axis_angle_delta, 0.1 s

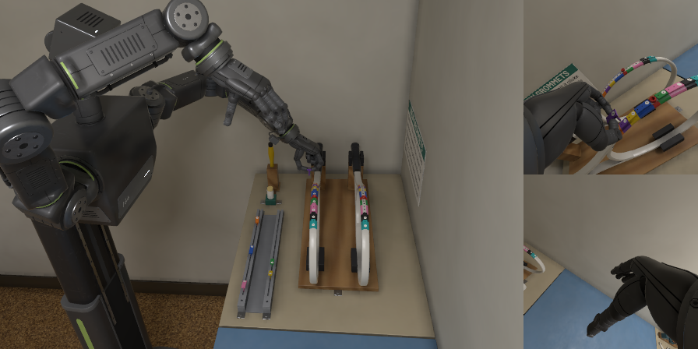R 484 -142 722, 0 0 -100, 100 0 0, 81, tips 13 -10 103, 18 89 104, 3 90 105, -11 90 102, -24 88 86. L 509 311 316, 7 -17 -98, -99 -10 -5, 3, tips 15 -27 90, 16 -48 91, 5 -38 53, -9 -35 47, -18 -35 43. Base. Camera 683 -836 1097, -23 80 -56, 97 22 -8

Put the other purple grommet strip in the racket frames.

right position: 0.0 0.0 0.0; rotation: 0.75 0.65 0.07 0.1
left position: 7.5 0.8 1.2; rotation: -0.08 -0.99 0.14 0.2; gripper: 0.0; thumb: 0.1 -0.5 -0.2; index: 0.1 0.5 -0.2; middle: 0.0 0.0 0.0; ring: 0.0 0.0 0.0; little: 0.1 0.1 0.1
base: 0.0 0.0 0.0
